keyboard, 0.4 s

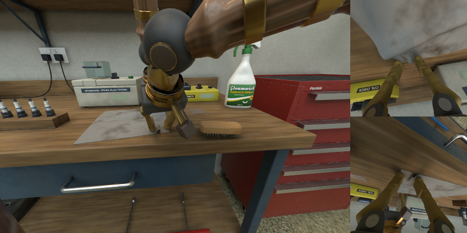R -42 141 299, -18 81 56, -95 0 -30, 26. L -84 141 491, -8 88 47, -98 0 -17, 28. Camera 1020, 0 37 93, 100 1 0

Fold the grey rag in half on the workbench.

R> a3 f1 w1 x18 L> a4 f1 x19
